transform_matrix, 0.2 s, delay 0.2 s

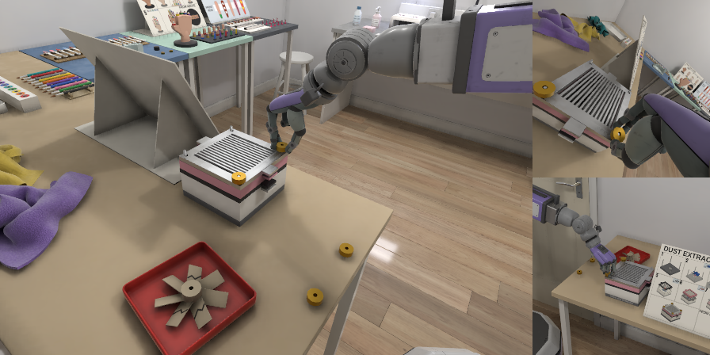R 657 -14 878, -1 1 -100, 99 -17 -1, 16, tips 14 31 121, 24 62 123, 5 63 122, -8 29 65, -17 31 56. Base. Camera 391 517 1216, 40 -71 -58, -85 -52 5
matrix: 0.167 0.986 -0.009 0.657 0.986 -0.167 0.012 -0.014 0.010 -0.011 -1.000 0.878; gripper: 0.016; thumb: 0.014 0.031 0.121; index: 0.024 0.062 0.123; middle: 0.005 0.063 0.122; ring: -0.008 0.029 0.065; little: -0.017 0.031 0.056
base: 0.000 0.000 0.000

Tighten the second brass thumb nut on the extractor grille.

matrix: 0.840 0.543 -0.005 0.657 0.543 -0.840 0.001 -0.015 -0.004 -0.004 -1.000 0.878; gripper: 0.001; thumb: 0.017 0.050 0.114; index: 0.022 0.052 0.120; middle: 0.005 0.054 0.118; ring: -0.008 0.029 0.063; little: -0.016 0.031 0.057
